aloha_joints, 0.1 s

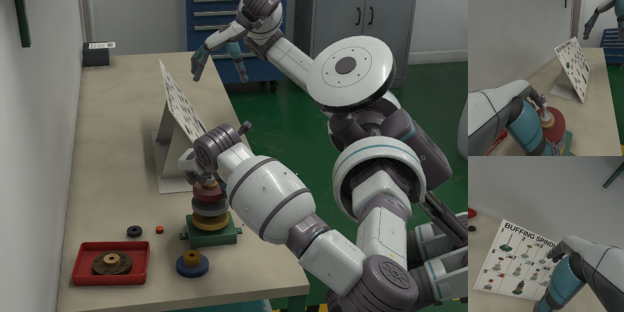R joints 156 43 -57 122 92 -115 75, 590 -119 287, 0 0 -100, 100 0 0, 119, tips 21 -14 152, 30 130 154, 6 130 154. L joints 0 95 73 123 123 -70 19, 574 290 150, -21 -37 -91, -86 51 0, 63, tips 21 -2 153, 21 -115 154, 9 -56 79. Torso joints 128. Camera 388 1635 961, 8 -88 -47, -100 -9 0
[-0.007, 1.653, 1.276, 2.145, 2.148, -1.222, 0.333, 0.53, 0.021, -0.002, 0.153, 0.021, -0.115, 0.154, 0.009, -0.056, 0.079, 2.715, 0.756, -0.987, 2.121, 1.600, -2.006, 1.314, 1.00, 0.021, -0.014, 0.152, 0.030, 0.130, 0.154, 0.006, 0.130, 0.154, 0.128]

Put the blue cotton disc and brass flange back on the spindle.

[-0.007, 1.653, 1.276, 2.145, 2.148, -1.222, 0.333, 0.58, 0.021, 0.003, 0.153, 0.021, -0.118, 0.154, 0.009, -0.054, 0.087, 2.715, 0.756, -0.988, 2.121, 1.600, -2.006, 1.314, 1.00, 0.021, -0.013, 0.152, 0.030, 0.130, 0.154, 0.006, 0.130, 0.154, 0.128]
